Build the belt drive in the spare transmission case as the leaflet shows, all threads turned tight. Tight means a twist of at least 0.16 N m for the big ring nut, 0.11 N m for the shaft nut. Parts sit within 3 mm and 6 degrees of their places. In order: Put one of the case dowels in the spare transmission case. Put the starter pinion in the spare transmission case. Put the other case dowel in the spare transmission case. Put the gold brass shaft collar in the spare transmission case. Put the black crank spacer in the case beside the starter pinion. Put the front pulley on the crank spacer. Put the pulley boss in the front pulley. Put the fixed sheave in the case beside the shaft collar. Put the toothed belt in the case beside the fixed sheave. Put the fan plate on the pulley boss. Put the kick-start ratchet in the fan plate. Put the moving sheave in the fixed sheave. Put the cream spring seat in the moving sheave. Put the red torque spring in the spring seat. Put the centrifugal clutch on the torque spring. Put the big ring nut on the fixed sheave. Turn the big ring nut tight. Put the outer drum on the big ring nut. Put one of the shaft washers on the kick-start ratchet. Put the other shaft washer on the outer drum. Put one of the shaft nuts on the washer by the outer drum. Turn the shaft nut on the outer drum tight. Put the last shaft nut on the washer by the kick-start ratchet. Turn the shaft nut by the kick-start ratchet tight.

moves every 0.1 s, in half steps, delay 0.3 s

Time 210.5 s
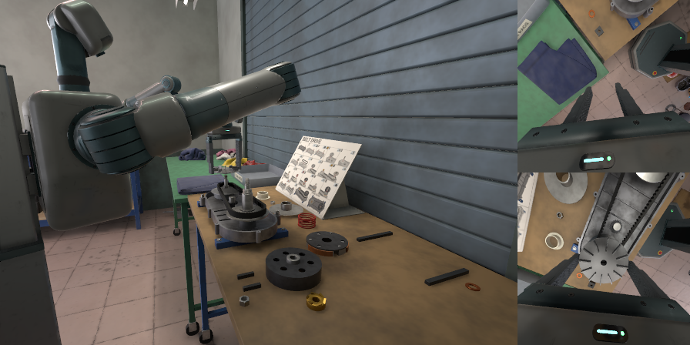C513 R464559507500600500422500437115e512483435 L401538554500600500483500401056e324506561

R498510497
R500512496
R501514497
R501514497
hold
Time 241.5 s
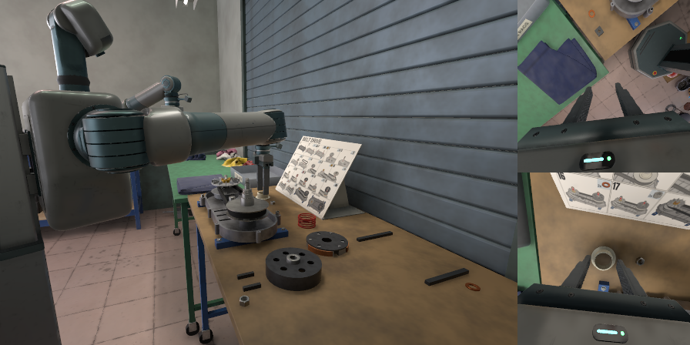C513 R502591537500600500536500407062e505513449 L401538554500600500483500401056e324506561

hold
hold
R500500496500500500460
R500500496500500500460
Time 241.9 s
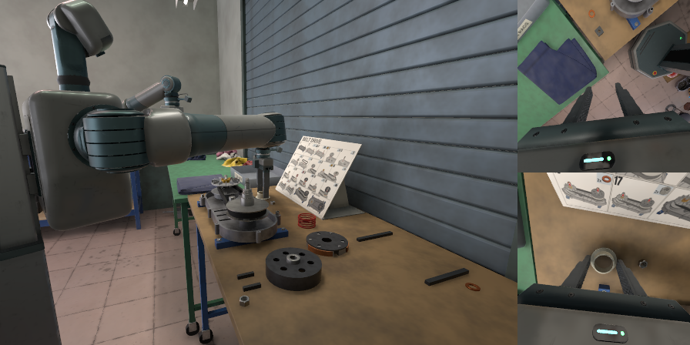C513 R502594537500600500536500407062e505515450 L401538554500600500483500401056e324505561

R500500496500500500460
R498500497500500500490
R498500497500500500490
R499500494500500500490
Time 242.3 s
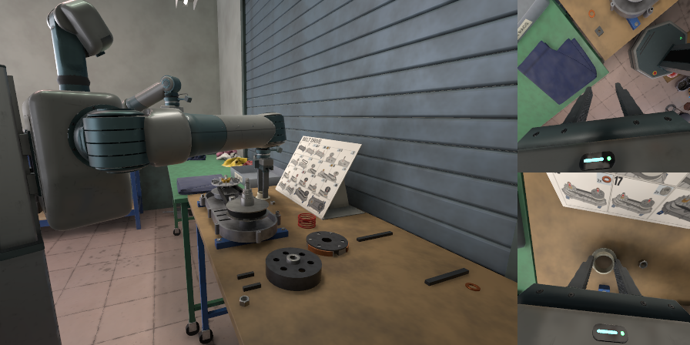C513 R502594537500600500536500407048e505515450 L401538554500600500483500401056e324505561

R499500494
hold
hold
hold
hold
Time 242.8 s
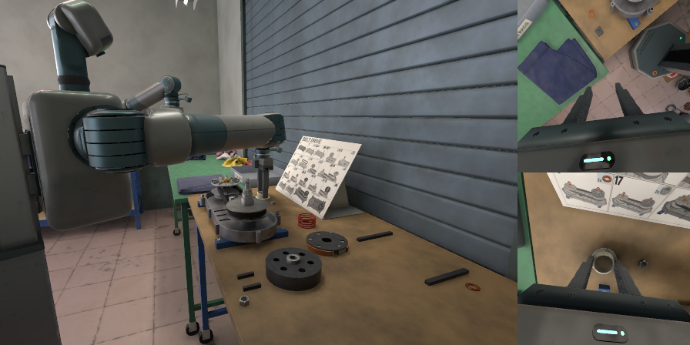C513 R502594537500600500536500407048e505515450 L401538554500600500483500401056e324505561

R500472496
R498442489
R496418463
R489414429e538442455
R488420400
R485430380
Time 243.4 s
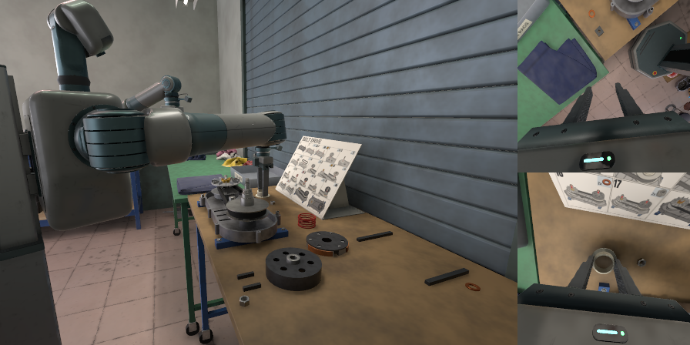C513 R502590537500600500536500407048e505513449 L401538554500600500483500401056e324505561

R485436371
R484438369
R484438369498500501500
R482440370
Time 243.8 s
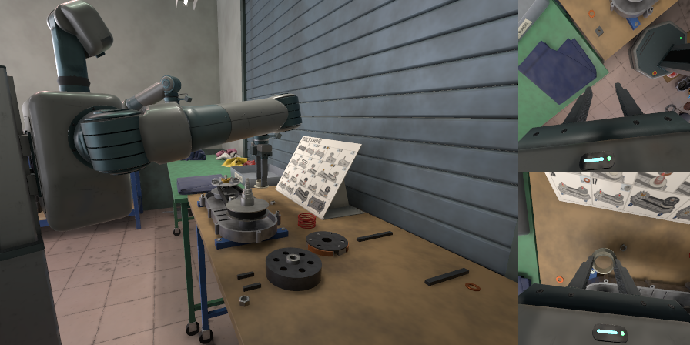C513 R500577525501600501536500407048e516502436 L401538554500600500483500401056e325506561

R481440369
R482440368
R484438369e525462414
R484438369e519462416
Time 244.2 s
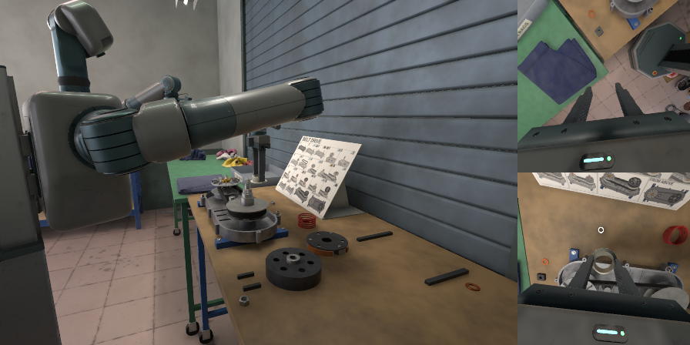C513 R497565501501600501536501407048e526494418 L401538554500600500483500401056e324506561

R484440369e515464413
R484440369e512470413
R484440369e508472413
R482442370e506474410
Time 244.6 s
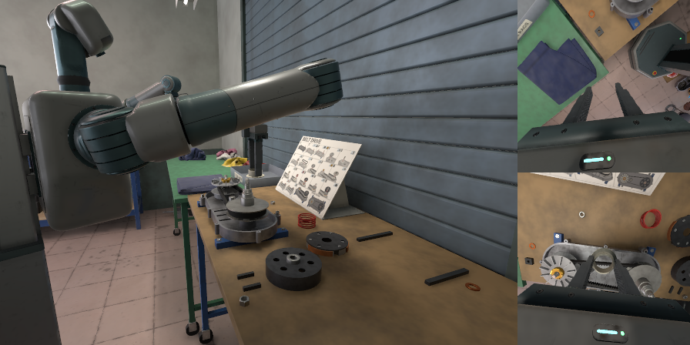C513 R495556482501600501536501407048e532486400 L401538554500600500483500401056e324506561

R482452370e502482412
R484472378e502494419
R489526413e509520450
R496578451e514544489
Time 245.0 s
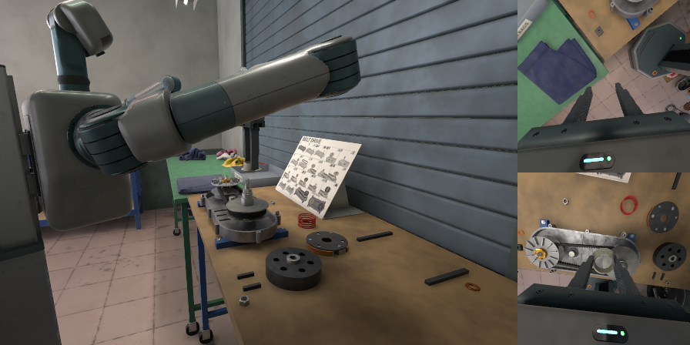C513 R492544458501600501536501407048e534481381 L401538554500600500483500401056e324506561

R497600480e517552516
R499592494
R498566497
R498544497
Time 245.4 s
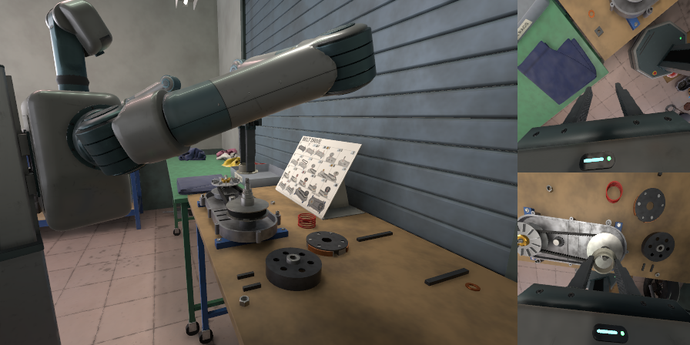C513 R489546442501600500536500407048e535483368 L400538554500600500483500401056e324506561

R500526496
R500516496
hold
R501504497
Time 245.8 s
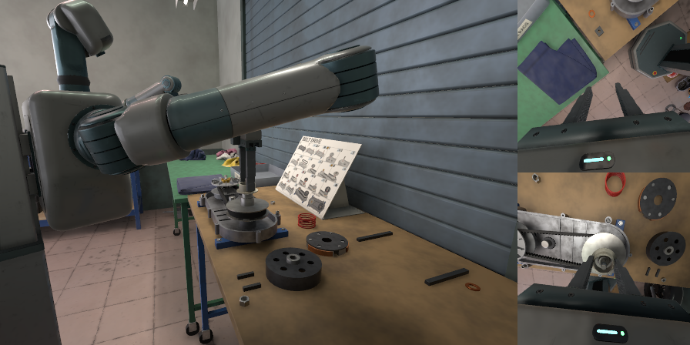C513 R489558442500600500536500407048e537490369 L401538554500600500483500401056e324506561

hold
hold
hold
hold
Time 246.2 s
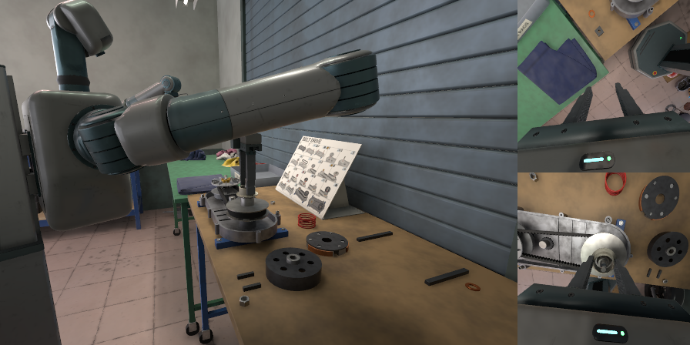C513 R489561442500600500536500407048e537491369 L401538554500600500483500401056e324506561

R501506497
R499510498
R498514497
R498516497
R500516496
R501514497
R501510497
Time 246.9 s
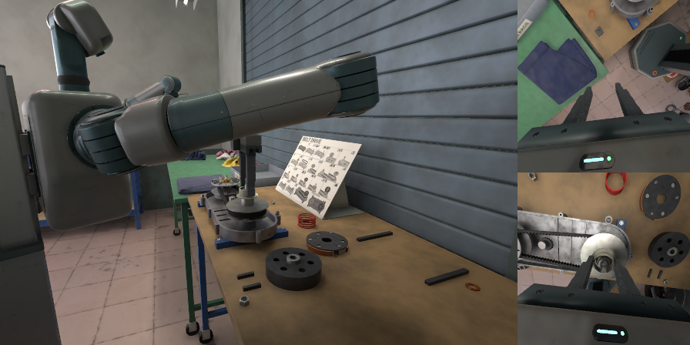C513 R489562442500600500536500407048e537492370 L401538554500600500483500401056e324506561

hold
hold
R500514496
R501524497
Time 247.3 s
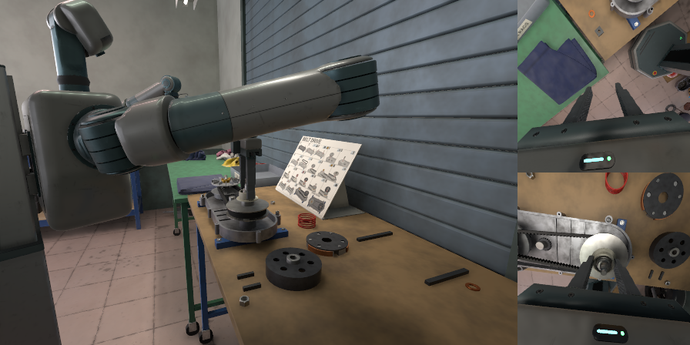C513 R489564442500600500536500407048e538493370 L401538554500600500483500401056e324506561

R501528497
R501522497
R498514497
hold
hold
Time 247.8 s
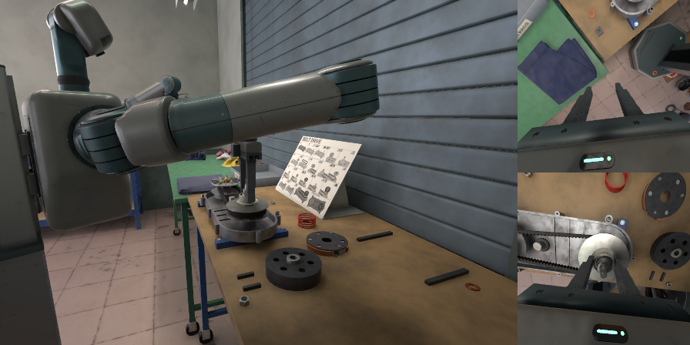C513 R489567442500600500536500407048e538495370 L401538554500600500483500401056e324506561

hold
R501502497500500500510
R501502497500500500508
hold
hold
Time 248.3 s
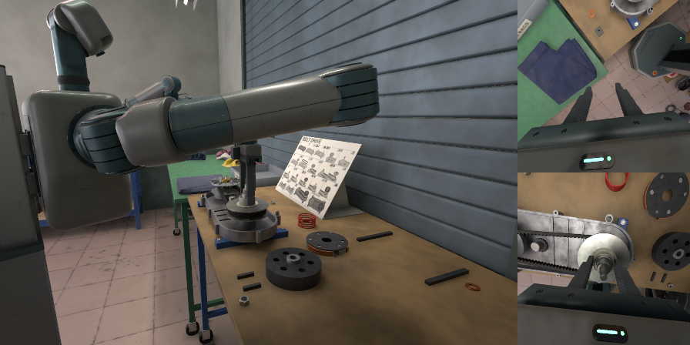C513 R489569442500600500536500407048e538496370 L401538554500600500483500401056e324506561

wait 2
R499474498e497480514
R499444498e494462509
R499410498e488444507
R502390496e484440505
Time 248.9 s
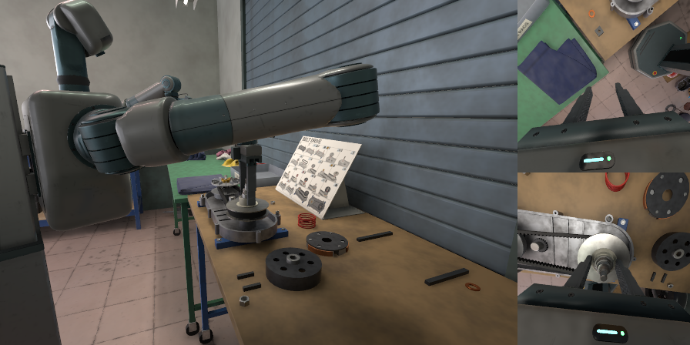C513 R489569442500600500536500407056e538496370 L401538554500600500484500401056e324506561

R517390501e485444502
R536408509500500500505
R564462520
R586518529500500500503
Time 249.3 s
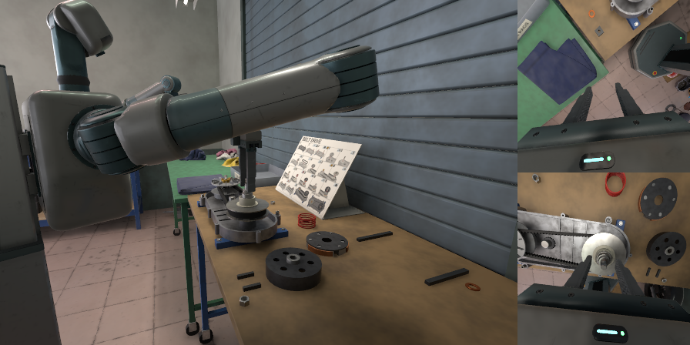C513 R489559442500600500536500407056e536488369 L401538554500600500483500401056e324506561

R602558533
R608572535500500500504e514552519
R608576535e512548523
R606576536501500497503e511544529
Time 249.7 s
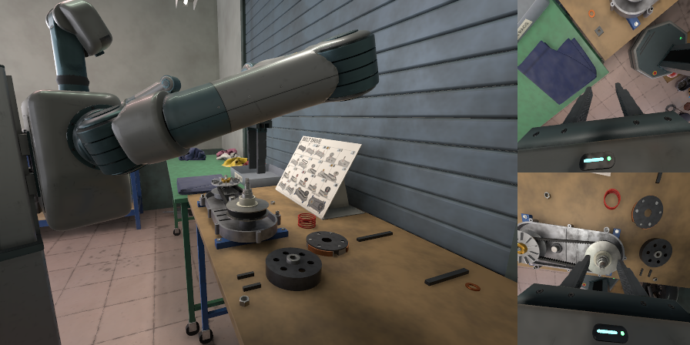C513 R498546445500600500536500407064e536486366 L400538554500600500483500401056e324506561

R606576536e509544534
R606578536501500497503e509544537
R600582533
R589584527
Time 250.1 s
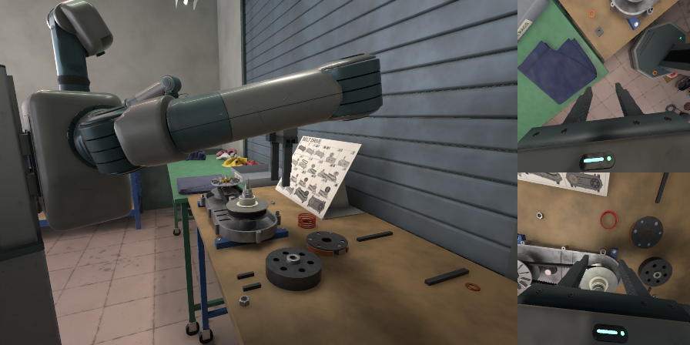C513 R515557451499600499536500407071e538494367 L401538554500600500483500401056e324506561

R562580521
R534572510
R511556503
R503540498
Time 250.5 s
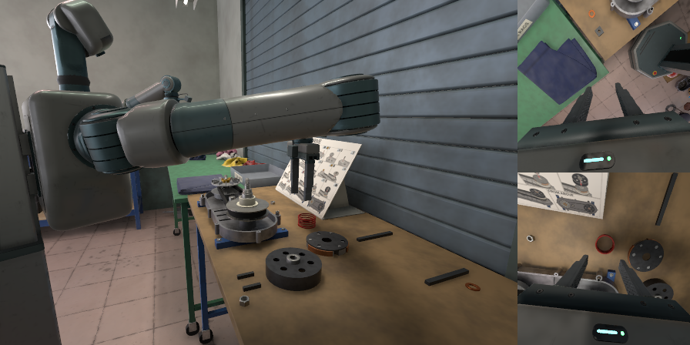C513 R532570457499600499536499407074e539501371 L401538554500600500483500401056e324506561

R501524497
R501516497502500499500
hold
R499504498
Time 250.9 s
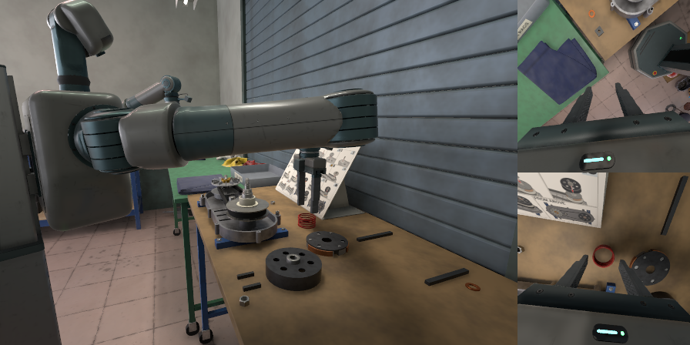C513 R538582459500600499536499407074e540507373 L401538554500600500483500401056e324506561

hold
hold
hold
R499520498
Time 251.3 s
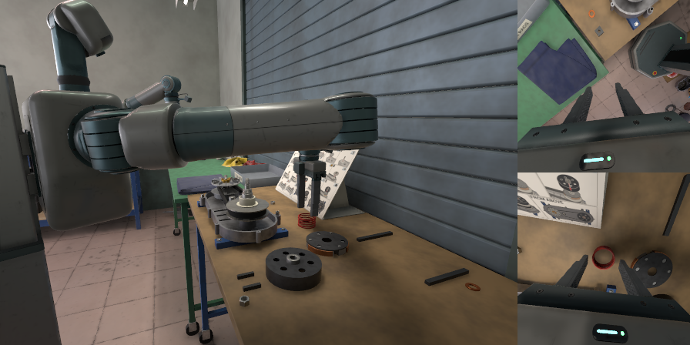C513 R538584459500600500536500407074e540508372 L401538554500600500483500401056e324506561

R499538498
R501546497
R501542497
R500532496
R498522497
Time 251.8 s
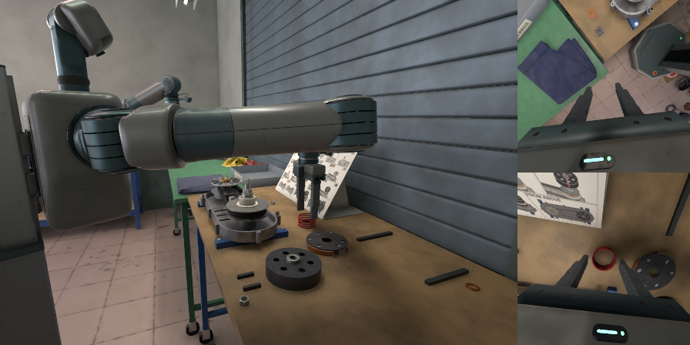C513 R538587459500600500536500407074e540509373 L401538554500600500483500401056e324506561

R499514498
R499510498e499500522
R501508497
hold
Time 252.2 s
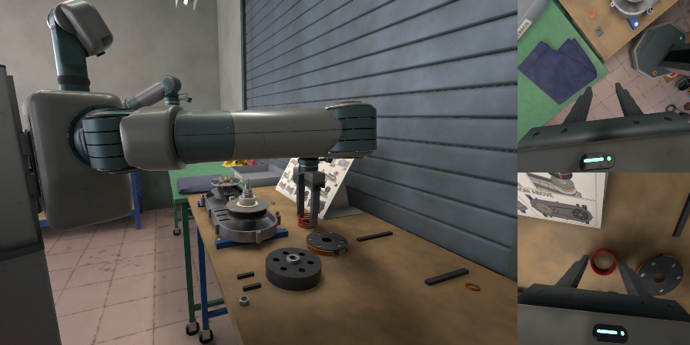C513 R538592459500600500536500407074e540512373 L401538554500600500483500401056e324506561

hold
R501500497500500500460
R501500497500500500460
R499500498500500500460
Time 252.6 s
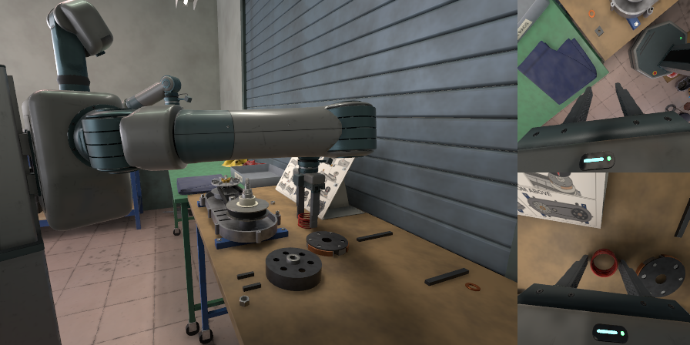C513 R538594459500600500536500407074e540512373 L401538554500600500483500401056e324506561

R499500498500500500490
R499500498500500500490
R500500496500500500490
hold
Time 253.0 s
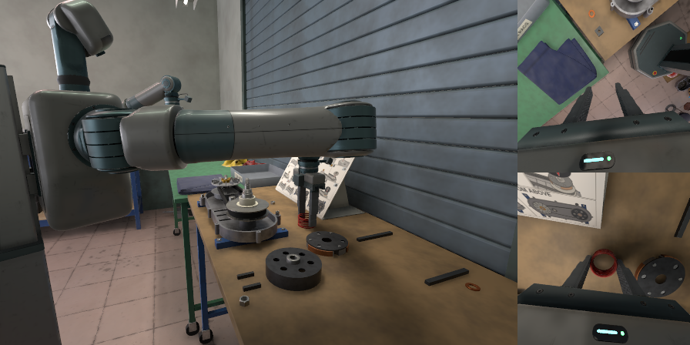C513 R538594459500600500536500407060e540512373 L401538554500600500483500401056e324506561

hold
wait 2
R499474498
R495444496
R478414490
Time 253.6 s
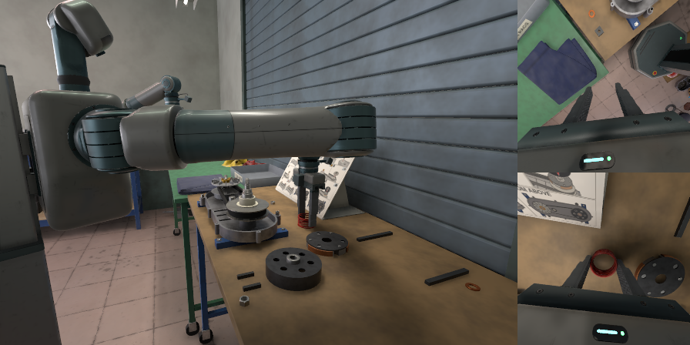C513 R538593459500600499536499407060e540512373 L401538554500600500483500401056e324506561

R456398482
R435396474
R421398466e494448494
R414402463e493448500
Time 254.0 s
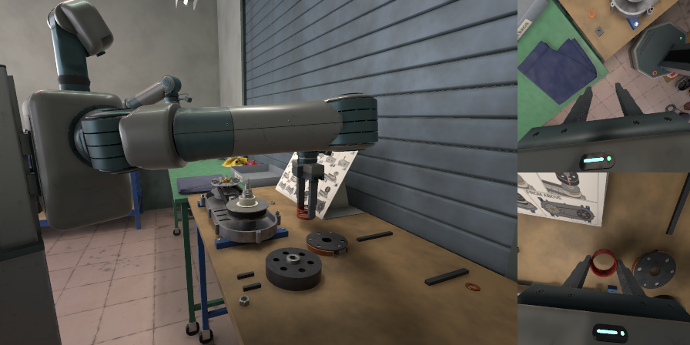C513 R537586459500600500536500407060e540508372 L401538554500600500483500401056e324506561

R412402463e491444501
R410402464e490444506
R410404464e488444512
R408404465e488444515
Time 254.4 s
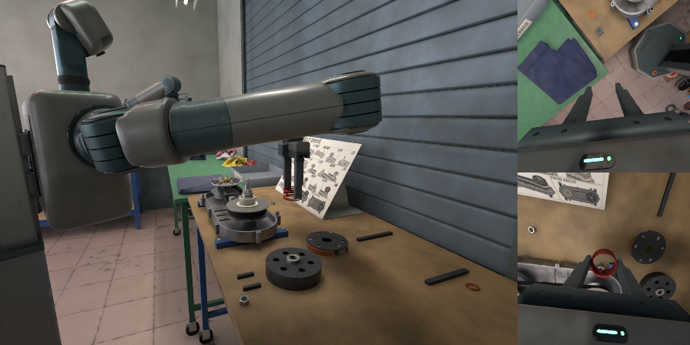C513 R523566454501600500536500407060e539499368 L401538554500600500483500401056e324506561

R408404465e485440518
R408404465e482436520
R410412464e482438520
R419460467e489462523
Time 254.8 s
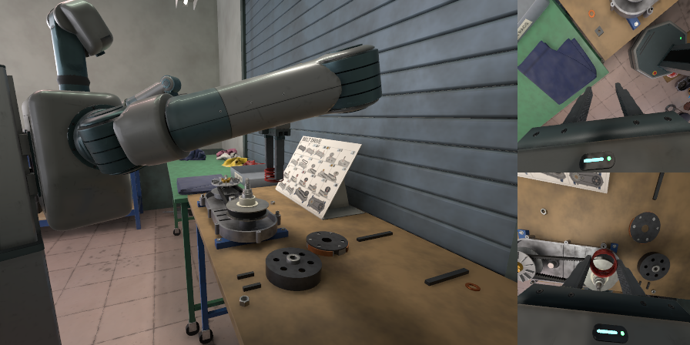C513 R510551449501600500536500407060e537490366 L401538554500600500483500401056e324506561

R433516471e498492527
R458574481e511526529
R479604489e518548526
R492602495501500502500e518556529
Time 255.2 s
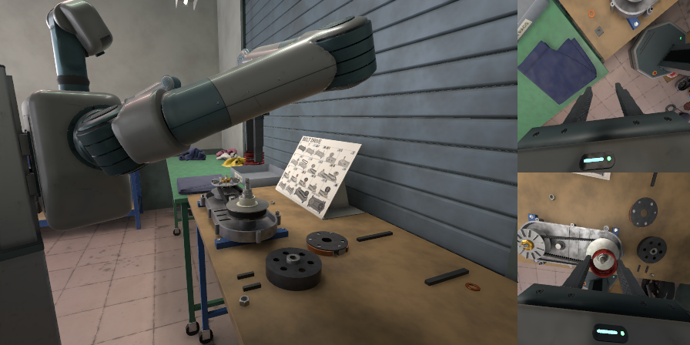C513 R493537443501600500536500407060e534480367 L400538554500600500483500401056e324506561

R497586495e513546525
R498560497
R498540497
R499524498
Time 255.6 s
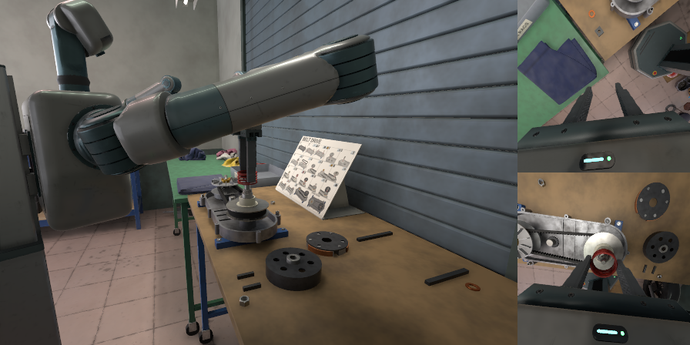C513 R490553442500600499536499407060e536485369 L401538554500600500483500401056e324506561

R501514497
R501508497
hold
hold
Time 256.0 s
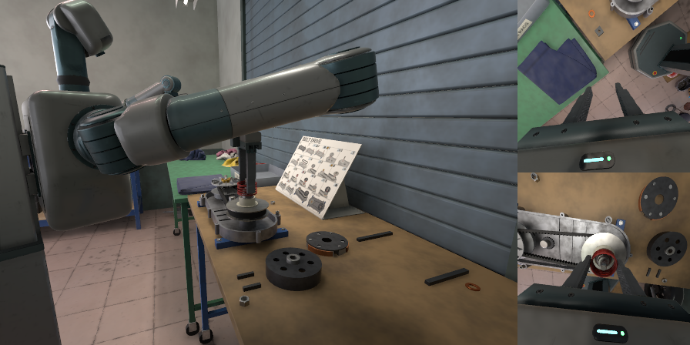C513 R489560442500600500536500407060e537490369 L401538554500600500483500401056e324506561

hold
R501502497
R501508497
R500512496
R500514496
R500514496
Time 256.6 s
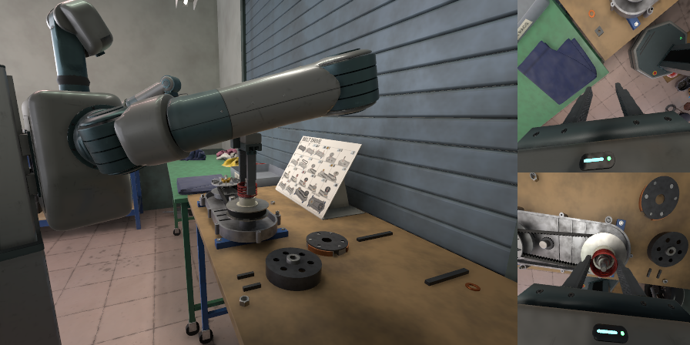C513 R489561442500600500536500407060e537491369 L401538554500600500483500401056e324506561

R500516496
hold
hold
R499502498
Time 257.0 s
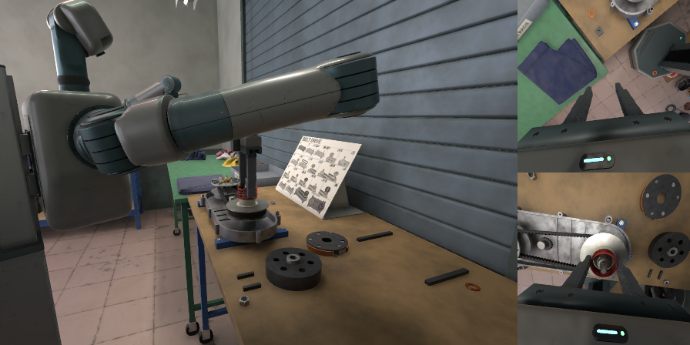C513 R489563442500600500536500407060e537492369 L401538554500600500483500401056e324506561

hold
hold
hold
hold
R501510497
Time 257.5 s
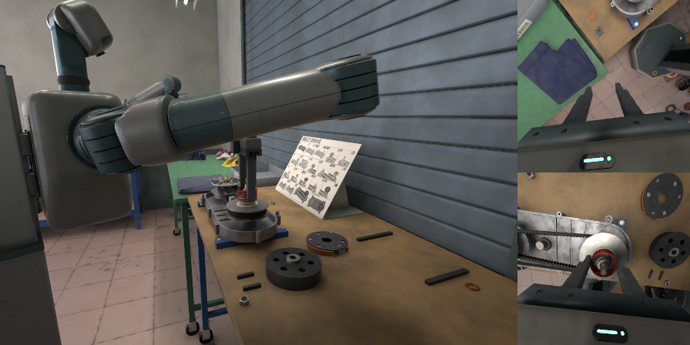C513 R489564442500600500536500407060e537493370 L401538554500600500483500401056e324506561

R501518497
R500522496
R500518496
R501512497
hold
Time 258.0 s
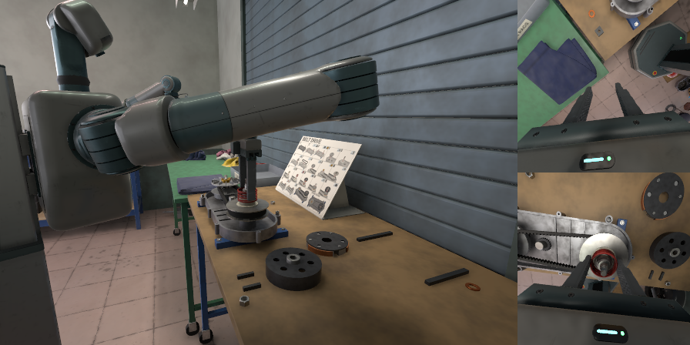C513 R489565442500600500536500407060e538494370 L401538554500600500483500401056e324506561

hold
hold
hold
R500502496500500500510
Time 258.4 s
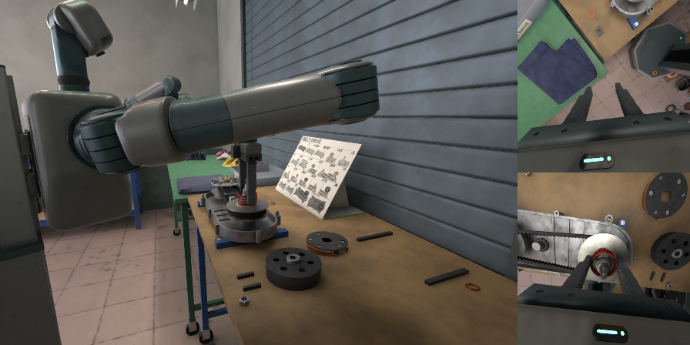C513 R489568442500600500536500407060e538495370 L401538554500600500483500401056e324506561

R500502496500500500508
hold
R499502498
hold
hold
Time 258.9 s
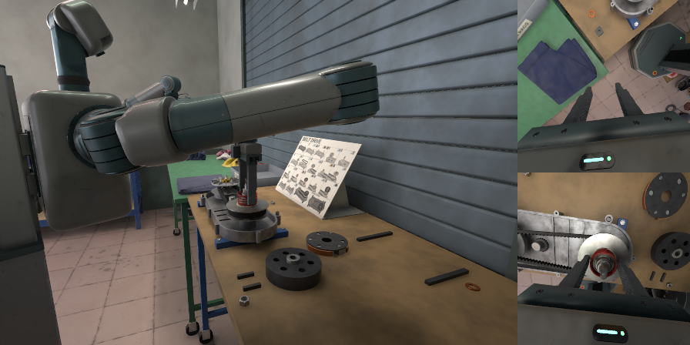C513 R489568441500600500536500407068e538495370 L401538554500600500483500401056e324506561

hold
R500476496
R500446496e494466509
R501412497e489446505
R502392496500500500504e485438502
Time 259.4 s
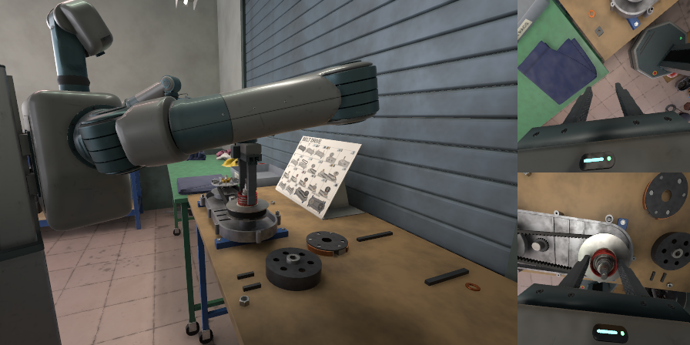C513 R489568442500600500536500407068e538495370 L401538554500600500483500401056e324506561

R516392492e486448492
R536408485500500500510e491466477
R564462475e499502463
R588516467500500500510e506534452
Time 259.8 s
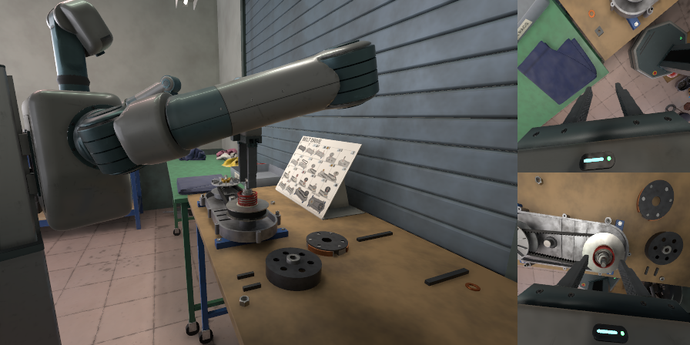C513 R490553442500600500536500407072e536488369 L401538554500600500483500401056e324506561

R602554464
R606568463500500500509
R605570461
R605572461501500497510
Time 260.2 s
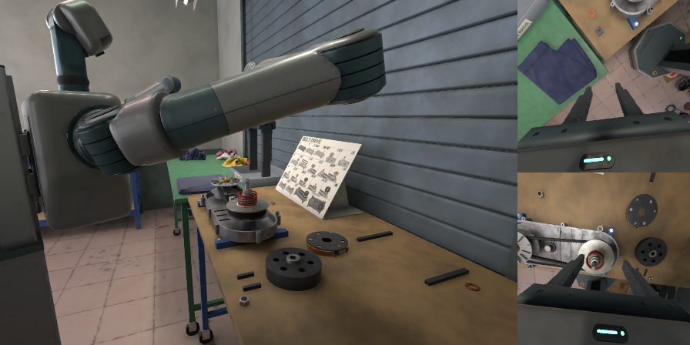C513 R501547438500600500536500407092e535486360 L401538554500600500483500401056e324506561

R605572461e499542461
R606572463501500497509e499538468
R606572463
R605572464500500500508
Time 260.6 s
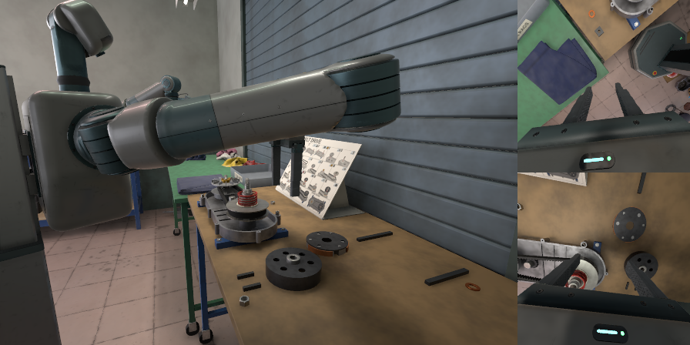C513 R517557433499600500536500407111e536497348 L401538554500600500483500401056e324506561

R596576465
R583578471
R556574480
R529566489
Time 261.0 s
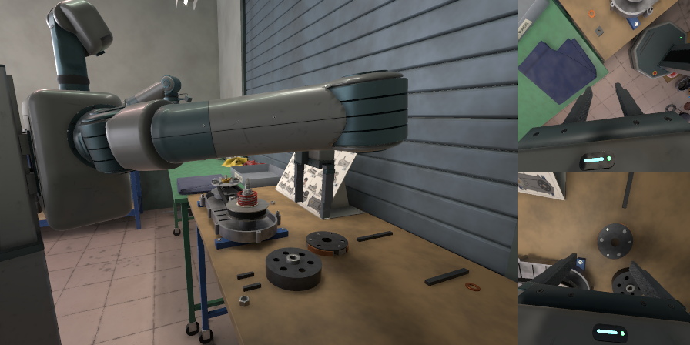C513 R535570427499600500536500407128e535504339 L401538554500600500483500401056e324506561

R510550494
R502536496501500497500
R499522498
R499514498
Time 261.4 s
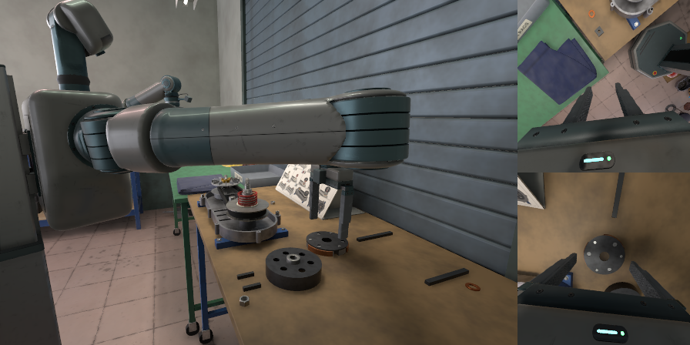C513 R546583423499600500536500407128e534510337 L401538554500600500483500401056e324506561

hold
hold
hold
R500520496
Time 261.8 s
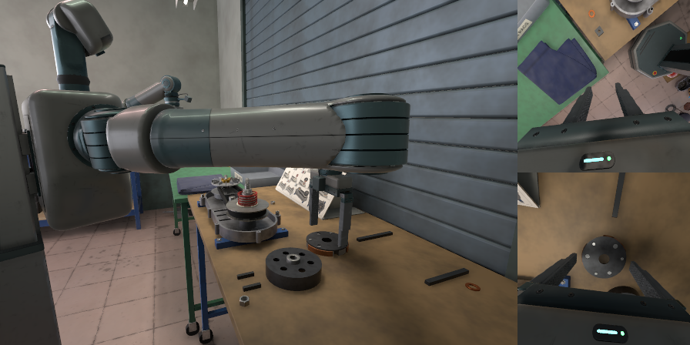C513 R546587423500600500536500407128e535511337 L401538554500600500483500401056e324506561

R500536496
R500542496e506508522 Le503504501
R499534498
R501522497
R501514497
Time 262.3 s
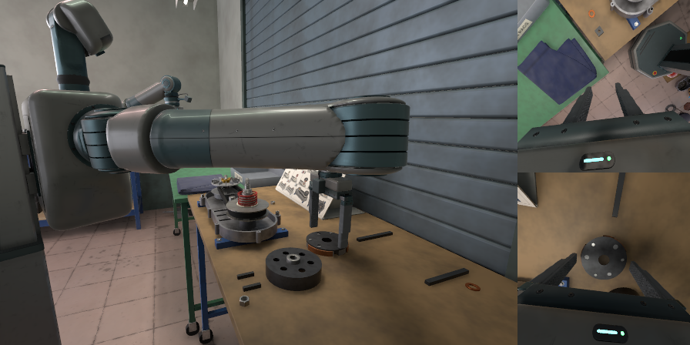C513 R546590423500600500536500407128e535513337 L401538554500600500483500401056e324506561

hold
hold
hold
R499502498500500500460
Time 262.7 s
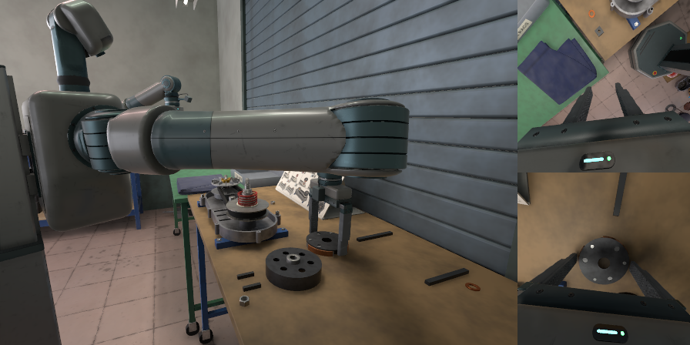C513 R546594423500600500536500407128e535513338 L401538554500600500483500401056e324505561

R499502498500500500460
R499500498500500500460
R499500498500500500490
R498500497500500500490
